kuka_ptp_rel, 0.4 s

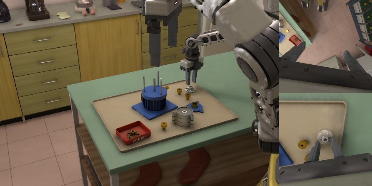R joints 98 71 -120 70 -80 70 28, 432 -537 55, 0 0 -100, -53 -85 0, 31. L joints -10 145 48 81 -34 115 -145, 321 244 530, 0 0 -100, 0 100 0, 110. Torso joints 439. Base. Camera 110 899 804, 34 -81 -49, -93 -37 -3

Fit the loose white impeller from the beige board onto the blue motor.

R: PTP_REL {A1 -3.72, A2 -1.26, A3 -0.19, A4 -1.46, A5 1.07, A6 -3.62, A7 -0.48}
L: PTP_REL {A1 0.06, A2 -0.07, A3 -0.01, A4 0.08, A5 0.00, A6 0.00, A7 0.02}
